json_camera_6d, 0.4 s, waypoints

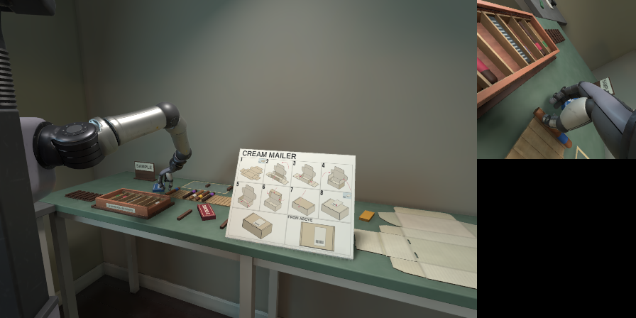R -341 137 1169, -1 98 20, -93 -8 36, 22, tips 13 22 104, 20 56 106, 5 57 105, -9 34 55. Base. Camera 411, 1 -98 -20
{"arm": {"position": [-0.341, 0.137, 1.169], "rotation": [-0.369, 0.182, -0.912, -0.930, -0.081, 0.360], "gripper": 0.022, "thumb": [0.013, 0.022, 0.104], "index": [0.020, 0.056, 0.106], "middle": [0.005, 0.057, 0.105], "ring": [-0.009, 0.034, 0.055]}, "base": [0.000, 0.000, 0.000]}

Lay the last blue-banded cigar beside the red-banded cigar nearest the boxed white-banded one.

{"arm": {"position": [-0.335, 0.161, 1.171], "rotation": [-0.370, 0.181, -0.911, -0.929, -0.082, 0.360], "gripper": 0.011, "thumb": [0.013, 0.027, 0.104], "index": [0.020, 0.048, 0.106], "middle": [0.005, 0.050, 0.106], "ring": [-0.009, 0.034, 0.055]}, "base": [0.000, 0.000, 0.000]}
